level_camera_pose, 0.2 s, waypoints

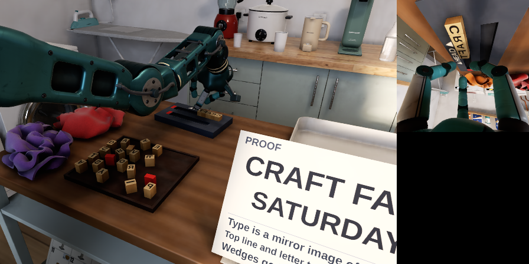R 12 335 842, -34 82 46, -92 -20 -33, 32, tips 0 -24 152, 21 12 152, -21 12 152. Base. Camera 406, 1 47 88, 100 -2 0
R503584460466582546408480467032t500500500i500500500m500500500 B500500500

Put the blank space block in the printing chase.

R503583460465581547407478470027t500503499i497498499m503499499
